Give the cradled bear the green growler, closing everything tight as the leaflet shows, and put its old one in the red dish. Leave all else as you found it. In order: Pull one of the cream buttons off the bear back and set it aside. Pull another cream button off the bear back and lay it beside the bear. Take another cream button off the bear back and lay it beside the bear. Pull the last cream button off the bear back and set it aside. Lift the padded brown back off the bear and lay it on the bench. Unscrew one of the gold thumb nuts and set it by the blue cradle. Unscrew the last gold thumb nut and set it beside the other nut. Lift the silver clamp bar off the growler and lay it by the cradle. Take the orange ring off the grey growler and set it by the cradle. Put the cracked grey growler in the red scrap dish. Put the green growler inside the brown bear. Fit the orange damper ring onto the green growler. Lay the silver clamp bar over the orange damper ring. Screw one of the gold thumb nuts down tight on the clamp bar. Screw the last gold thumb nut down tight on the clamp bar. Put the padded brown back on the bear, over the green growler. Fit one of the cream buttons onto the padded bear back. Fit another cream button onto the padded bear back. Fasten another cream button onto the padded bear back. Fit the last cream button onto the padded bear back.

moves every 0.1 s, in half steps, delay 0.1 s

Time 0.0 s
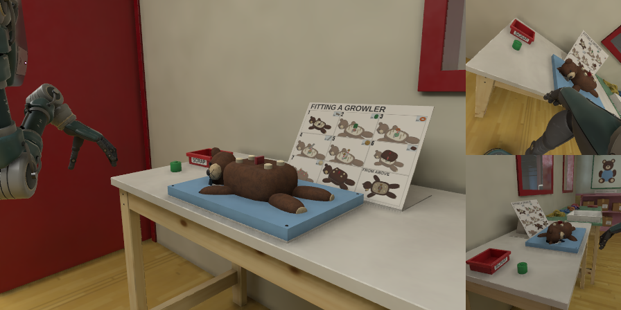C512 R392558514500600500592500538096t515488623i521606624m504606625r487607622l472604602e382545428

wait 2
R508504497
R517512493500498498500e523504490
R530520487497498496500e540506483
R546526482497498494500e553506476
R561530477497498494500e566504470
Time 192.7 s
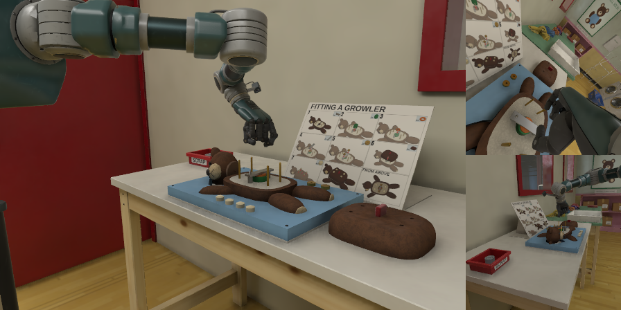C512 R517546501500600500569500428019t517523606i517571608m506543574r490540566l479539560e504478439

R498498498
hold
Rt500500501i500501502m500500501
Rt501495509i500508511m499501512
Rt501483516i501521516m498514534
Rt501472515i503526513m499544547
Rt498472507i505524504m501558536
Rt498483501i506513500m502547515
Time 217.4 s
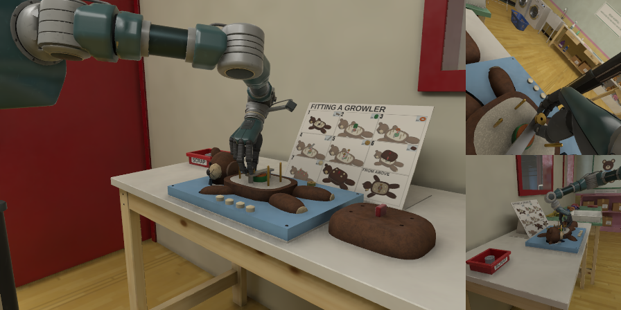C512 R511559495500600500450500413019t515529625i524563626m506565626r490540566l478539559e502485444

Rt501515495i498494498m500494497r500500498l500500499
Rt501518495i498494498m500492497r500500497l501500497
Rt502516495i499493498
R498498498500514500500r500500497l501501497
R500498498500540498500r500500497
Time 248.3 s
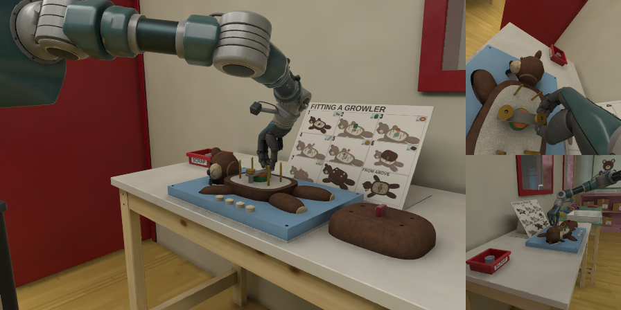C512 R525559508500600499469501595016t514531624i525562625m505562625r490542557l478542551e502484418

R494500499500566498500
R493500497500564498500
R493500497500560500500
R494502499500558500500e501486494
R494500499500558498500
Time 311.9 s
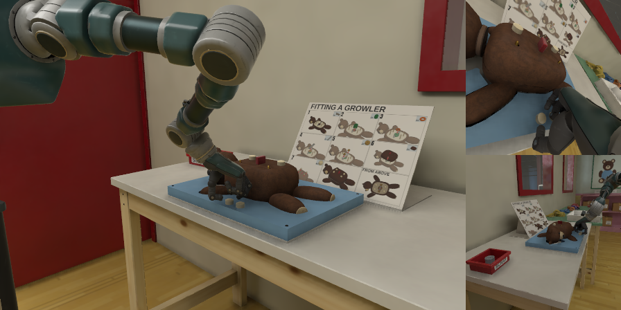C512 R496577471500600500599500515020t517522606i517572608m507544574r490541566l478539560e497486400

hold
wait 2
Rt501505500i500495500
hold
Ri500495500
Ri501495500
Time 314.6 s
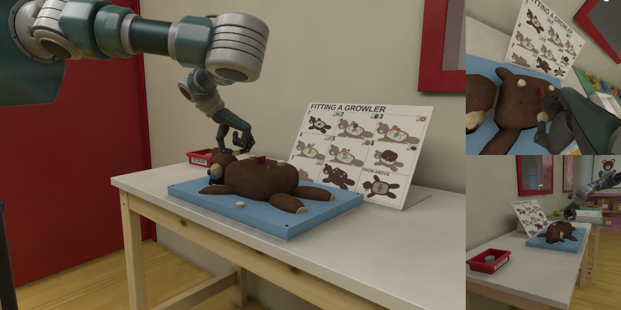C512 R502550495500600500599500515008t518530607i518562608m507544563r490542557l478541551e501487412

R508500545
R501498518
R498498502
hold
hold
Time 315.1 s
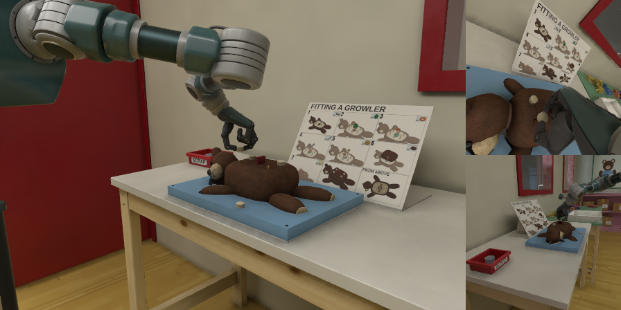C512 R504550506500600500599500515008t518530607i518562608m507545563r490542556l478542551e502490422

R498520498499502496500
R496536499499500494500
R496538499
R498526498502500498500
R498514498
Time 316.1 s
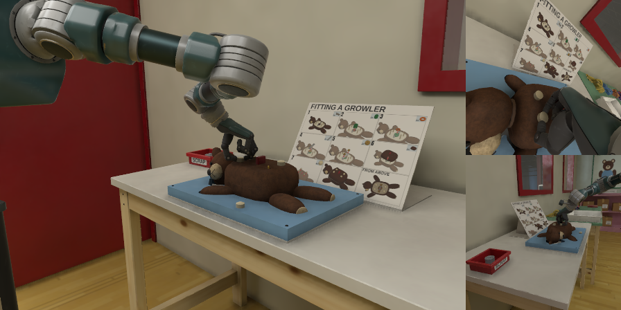C512 R504557506503600500599497515008t518530606i518562608m507545563r490542556l478542551e501493423

R496506499t501515493i503483490
R498508500
R498510502498500500500i498483491m500500499r499501499l500500499
hold
hold
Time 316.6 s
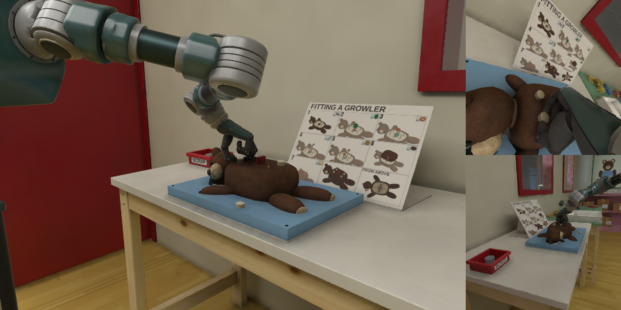C512 R504558507503600500599497515008t516531606i518562608m507545563r490543556l478542551e501494424

R499500496
R497496496
R498492498
R498490498
R498490498
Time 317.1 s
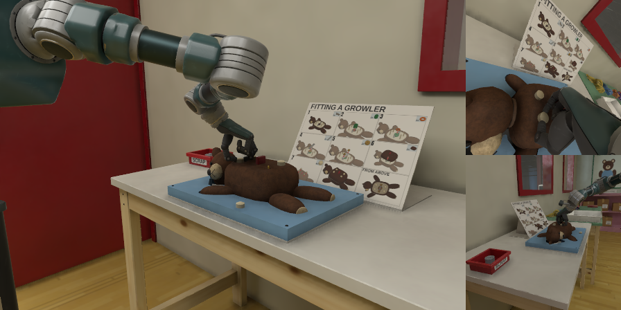C512 R504558506503600499599497515008t517531607i518561609m507545563r489543556l478542551e501493424

hold
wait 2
Rt501508496i502491495
R498492498t500500499i500499500
Rt500499500i500501500
Rt500498500i500502500
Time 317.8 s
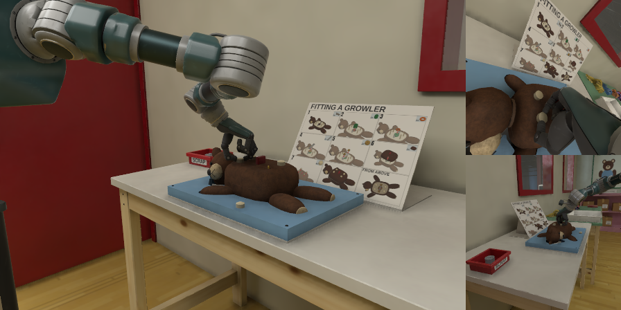C512 R504557506503600500599497515008t518530607i518561610m507545563r489543556l478542551e501493423

R496496501t499498500i499503500
R496494499t499497500i499503500
R496482499t499492500i499509499m500499504r500498504l500499503
R497470496t499493500i499508498m500499506r500499504
R498466486t499497499m500500506r500498507l501498506
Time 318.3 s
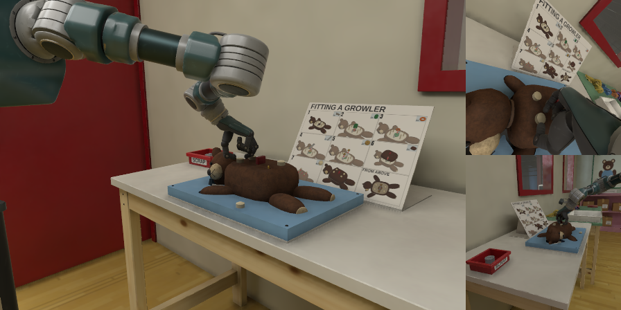C512 R504555506503600500599497515015t517525607i517567609m507545563r490542556l478541551e501492423

R496470468i500501499m499500506l500499503
R495478440500500502500m499500505r500500503l500500503
R493486416m500499504r500500502l500500502
R492494400500500502500r500500502
R492498396m500500501
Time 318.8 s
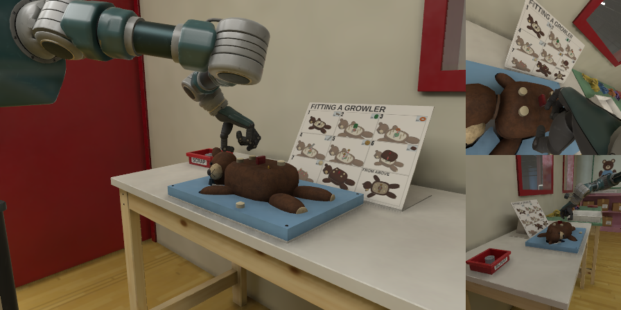C512 R504549495502600500599498515020t516522606i517572608m506544573r490541563l478540557e501486411

R493508406500500502500m500500501r500500502l501500501
R493518418498500502500l501500501
R495530436498500502500
R497542450500500502500
R497560460
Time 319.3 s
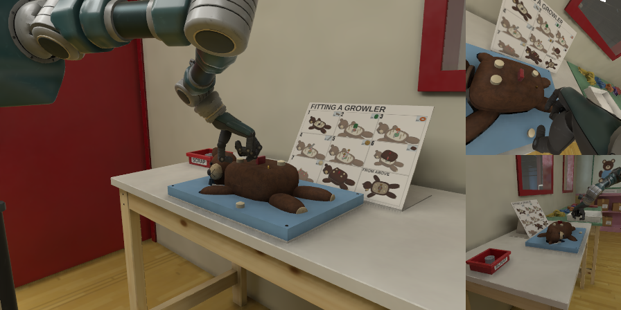C512 R503552472501600500599499515020t516523606i517572608m506543574r490541566l479540559e494475391

R496572466
R496570480
R497556492
R498532500
hold
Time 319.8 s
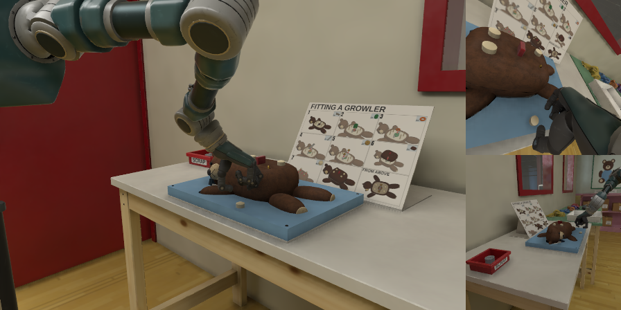C512 R503569465500600500599500515020t516523606i517572608m506543574r490541566l479540559e494477391

R498498500500500500500
hold
R498502498
R498518498
R498534498
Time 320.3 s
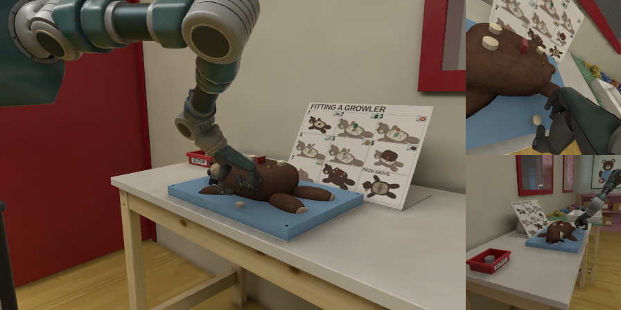C512 R503571465500600500599500515020t516523606i517572608m506543574r490541566l479540559e494477392

R500536500
R500528498
R498514498
R496504499
hold
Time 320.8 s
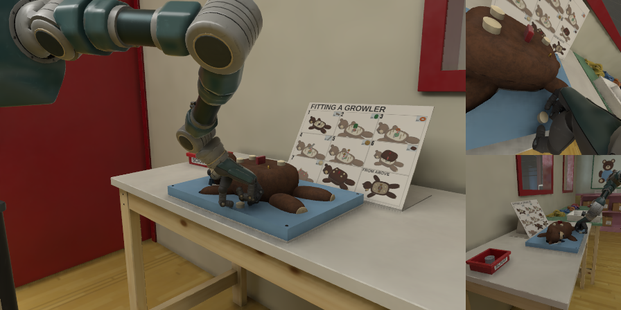C512 R503578464500600500599500515020t516523606i517572608m506543574r490541566l479540559e495481394

hold
R498498500t500503500i500497500
Rt501505500i501495500
Ri501495500
Ri501495500
Ri500495500
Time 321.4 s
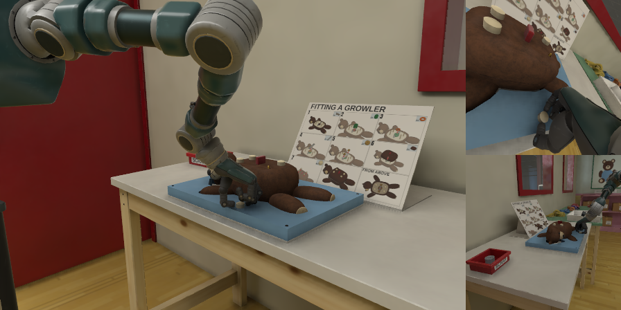C512 R503578465500600500599500515013t517527606i518567608m506543574r490541566l479540559e495481395

Rt500501500i500495500
Rt500502500i500495500
Rt500501500i500499500
Rt500502499i500498499m500500499r500500499
Rt500504498i501496497m500500497r500500497l500500498
R498498500t500505498i501494497
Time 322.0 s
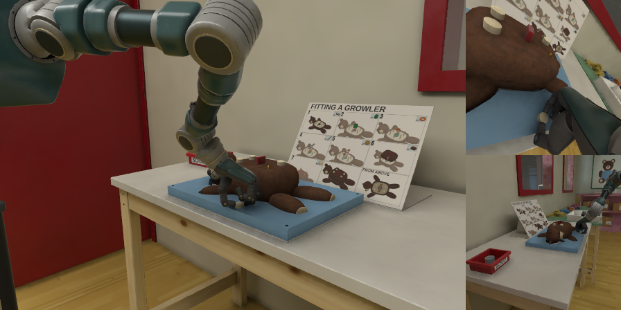C512 R503578465500600500599500515009t517528606i518562608m506543574r490541566l479540559e495481395

R498484500m500500497r500500497l501500497
R498466500t500505498i501493497m500500497r500500497
R498444500m500500497l501501498
R498428502m500500497r500500497l500500498
R505422507
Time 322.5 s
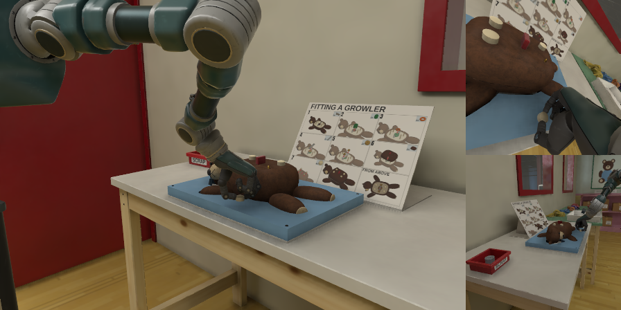C512 R503572465500600500599500515007t517530606i518562608m506543569r490541562l479540555e494478392

R513424516m500500497r500501497l500500498
R520434523
R524444530m500500497r500501497l500501498
R531458537
R538472544
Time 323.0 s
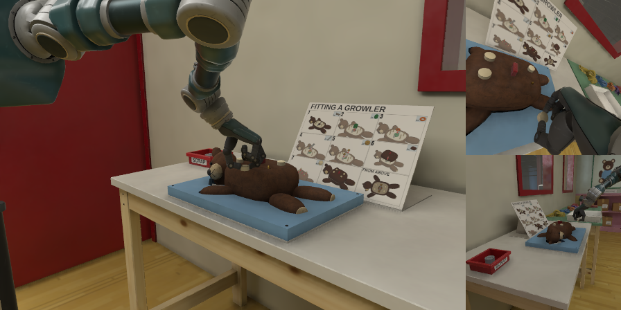C512 R507553469500600500599500515007t518531606i518562608m507543565r490541558l478540553e493472389

R548486552m500501499r500501499l500501499
R553494558
R548500552e520522541
R536500540
R518496523
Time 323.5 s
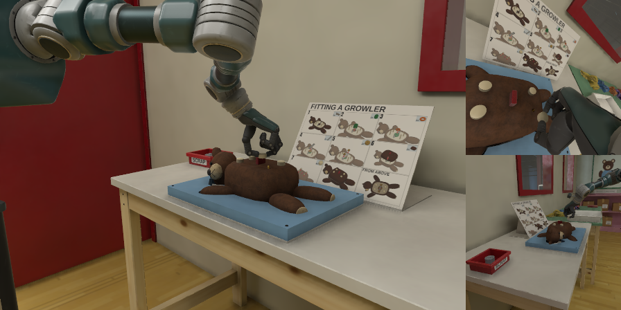C512 R520550483499600500599501515008t518531606i518562608m506544563r490542556l478542551e497478397

R503498506
hold
hold
R500520500498500498500
R502538500
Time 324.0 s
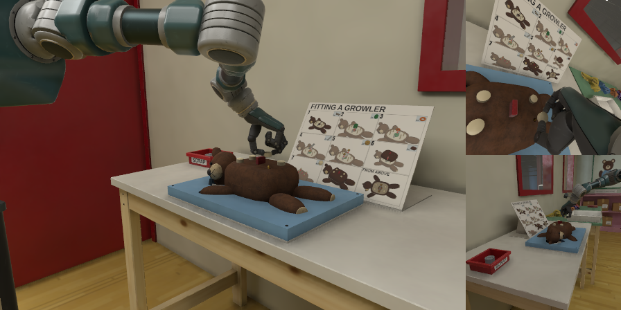C512 R522549485500600500599500515008t518531606i518562608m506544563r490542556l478542551e498479400

R500538500
R498526498
R498512498500500498500
hold
R498500498
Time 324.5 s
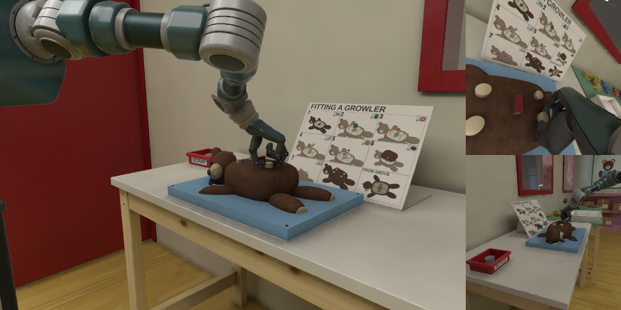C512 R523557485501600499599500515008t518531606i518562608m506544563r490542556l478542551e498482402

hold
hold
hold
R498500500t500508497i502488494
R498502500t501513494i503484491
R498504500
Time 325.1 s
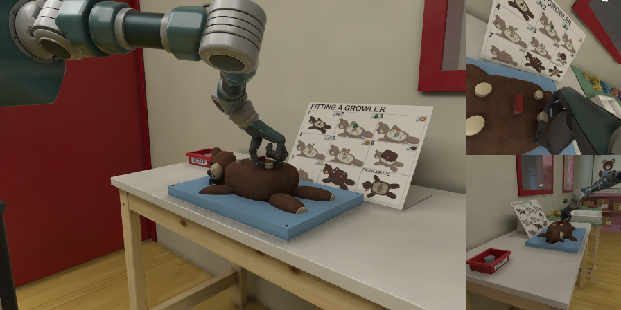C512 R523557485501600499599499515008t518531606i518562608m506544563r490542556l478542551e498482402

R496506499t501515493i503483490m500501500
R496508499r500501500
R498510500
hold
hold
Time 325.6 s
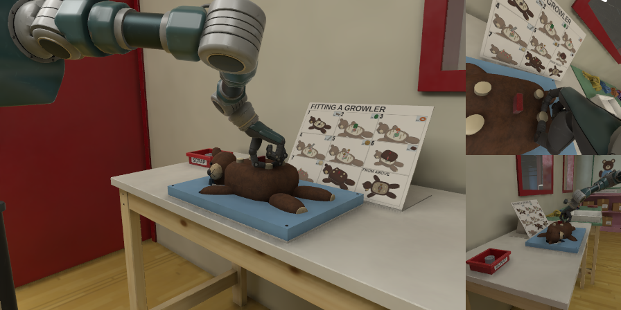C512 R523558485501600499599499515007t518531606i523561608m506545563r490543556l478542551e498482402

R498502500
R498496500
R498492502
R498490502t503514493m500500499
hold
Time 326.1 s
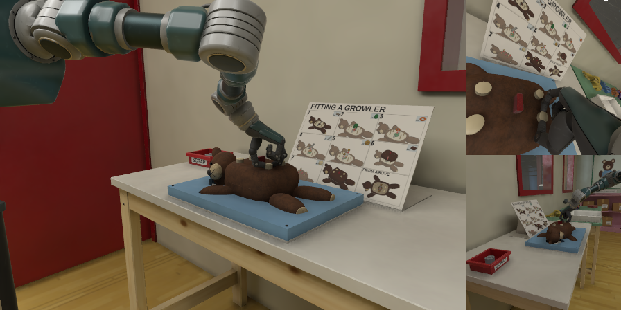C512 R523558485501600499599500515007t517531607i524561608m506545563r490543556l478542551e498482402

hold
hold
R498492500t502508496i497489494
Rt499500500i500499500
R498492500t500499500i501501500
Rt500498500i501502500
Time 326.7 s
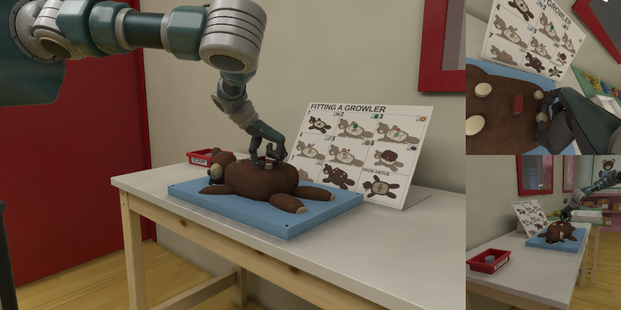C512 R523557485501600499599499515008t517530607i523561609m506545562r490543556l478542551e498482402

Rt500497500i501503500
R496492499t500497499i501504499m500500501
R496480499t499492499i498509499m500499505r500500503l500499501
R496466499500500502500t498488500i495513499m500499506r500498506l501498505
R494454501502498502500t497485507i495515504m500500506r500499504l500499504
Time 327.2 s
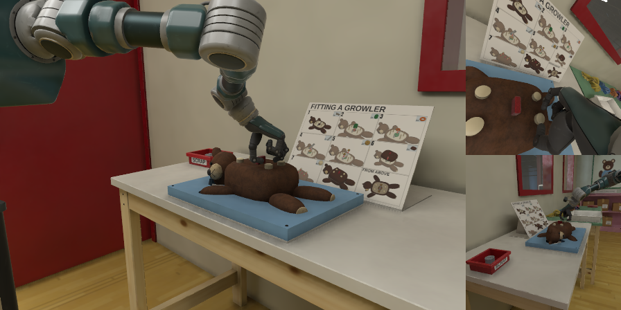C512 R523554485501600499599500515018t517523607i523569608m506544565r490543558l478541552e498481401

R491446504502496500500t499486513i495516514m500500506r500498505l500500504
R477442506500490500500t500485515i496516516m500499505r500498504l501499504
R463442511500484502500t503482510i497516510m500499504
R450440515500476500500t501484504i498515502r500500502l501499503
R440440519500472500500t500489500i499511499
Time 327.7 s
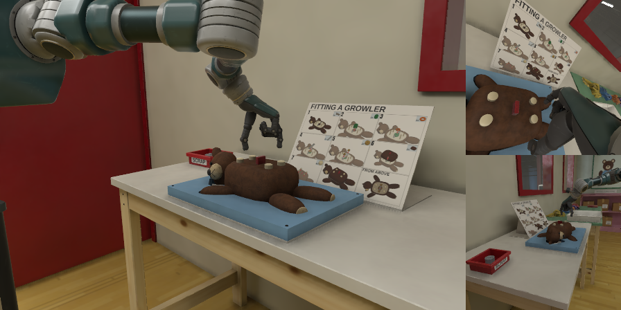C512 R518540487500600500597500524058t517497624i516597625m506543574r490540565l479539558e497477398

R442446518500472500500t498493499
R454456514500478500500
R473474509500486500500
hold
R496500501500500502500
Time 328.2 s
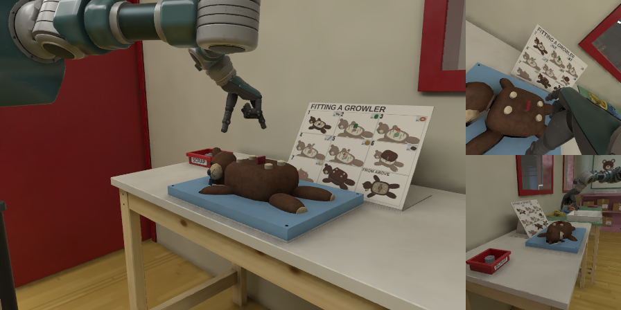C512 R507529491500600500591500542072t515488623i515605624m506543574r490540566l479539560e497476397

hold
hold
hold
hold
R498498498
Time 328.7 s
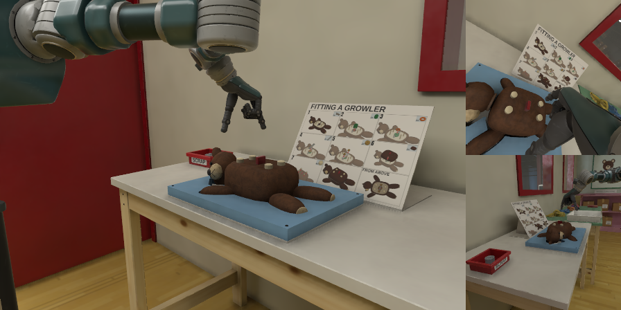C512 R507529491499600500591500542072t515488623i515605624m506543574r490540566l479539560e497476397

hold
hold
hold
hold
